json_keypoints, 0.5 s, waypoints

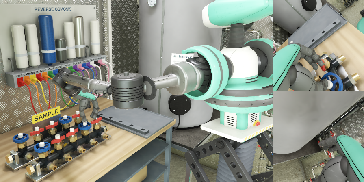R 264 -356 400, -1 0 -100, 88 -48 -1, 96, tips 15 -12 123, 21 106 124, 4 106 125, -13 107 122, -28 104 102. L 382 488 138, 0 0 -100, -26 97 0, 30, tips 15 -24 124, 24 -69 126, 6 -69 126, -10 -41 66, -21 -39 60. Base. Camera -539 911 597, 76 -56 -32, -59 -81 1
{"right": {"points": [265.2, -356.1, 519.9, 212.9, -327.9, 400.6, 314.9, -383.2, 399.3], "thumb": [15.0, -12.0, 123.1], "index": [21.1, 105.7, 124.2], "middle": [4.0, 106.3, 125.3], "ring": [-12.5, 106.7, 121.6], "little": [-28.2, 104.4, 102.2]}, "left": {"points": [381.3, 487.4, 258.0, 375.3, 512.2, 138.0, 388.2, 463.6, 137.9], "thumb": [15.3, -23.9, 124.4], "index": [24.0, -69.1, 125.5], "middle": [5.9, -69.4, 125.6], "ring": [-9.7, -40.8, 65.6], "little": [-21.4, -39.1, 59.5]}, "base": [0.0, 0.0, 0.000]}

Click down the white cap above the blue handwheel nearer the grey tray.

{"right": {"points": [265.8, -355.3, 520.2, 213.5, -327.2, 400.9, 315.4, -382.4, 399.5]}, "left": {"points": [381.9, 488.4, 242.5, 376.0, 512.3, 122.4, 388.8, 464.0, 122.5], "thumb": [14.3, -24.9, 124.4], "index": [24.0, -70.0, 125.5], "middle": [5.9, -69.5, 125.6], "ring": [-9.8, -40.8, 65.8], "little": [-20.9, -39.5, 58.6]}, "base": [0.1, -0.1, 0.000]}
